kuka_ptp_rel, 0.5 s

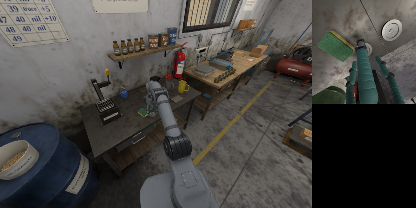R joints 0 -2 66 51 -21 74 -51, 718 14 844, 0 0 -100, 53 -85 0, 84. Torso joints 749. Base. Head -14 42. Camera 20 148 1590, 72 -18 -67, -24 -97 0

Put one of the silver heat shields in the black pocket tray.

PTP_REL {A1 -0.02, A2 0.13, A3 2.20, A4 1.35, A5 1.52, A6 -4.96, A7 1.65}
GRIP(76.7)
